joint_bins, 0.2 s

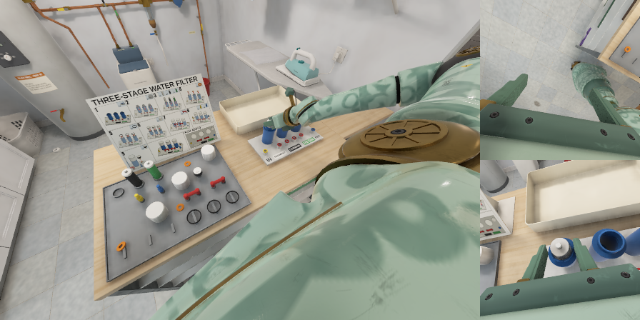R joints 59 100 -90 118 27 -33 90, 404 -525 131, 70 -16 -69, -23 -97 -1, 46. L joints -17 87 45 115 159 -149 86, 318 466 334, 0 0 -100, 0 -100 0, 110. Torso joints 407. Base. Head -43 52. Camera 98 -51 576, 44 -42 -79, -69 -73 0

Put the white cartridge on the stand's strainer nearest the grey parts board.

128 128 128 128 128 128 128 106 128 128 128 128 128 128 128 255 128 128 128 128 128 128
